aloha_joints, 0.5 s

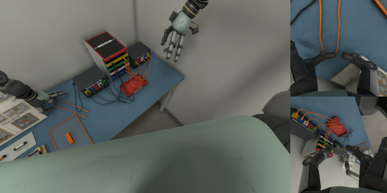R joints 128 48 -121 98 -59 41 -30, 560 -195 329, 1 47 -88, -100 2 -1, 34, tips 0 -26 145, 23 102 129, 0 25 146, -23 103 129. L joints 95 68 -121 83 -61 5 78, 498 523 30, 4 -2 -100, -88 46 -5, 12, tips 0 16 129, 23 -103 129, 0 -14 130, -23 -101 131. Torso joints 791. Base. Camera 120 -11 660, 47 -9 -88, -19 -98 0
[1.660, 1.189, -2.120, 1.453, -1.062, 0.088, 1.366, 0.10, 0.000, 0.016, 0.129, 0.023, -0.103, 0.129, 0.000, -0.014, 0.130, -0.023, -0.101, 0.131, 2.232, 0.839, -2.115, 1.709, -1.026, 0.712, -0.532, 0.27, 0.000, -0.026, 0.145, 0.023, 0.102, 0.129, 0.000, 0.025, 0.146, -0.023, 0.103, 0.129, 0.791, 0.000, 0.000, 0.000]

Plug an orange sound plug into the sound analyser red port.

[1.656, 1.188, -2.120, 1.455, -1.053, 0.085, 1.369, 0.10, 0.000, 0.016, 0.129, 0.023, -0.103, 0.129, 0.000, -0.014, 0.131, -0.023, -0.104, 0.128, 2.231, 0.839, -2.115, 1.709, -1.026, 0.712, -0.532, 0.27, 0.000, -0.027, 0.145, 0.023, 0.103, 0.130, 0.000, 0.025, 0.146, -0.023, 0.103, 0.129, 0.791, 0.000, 0.000, 0.000]
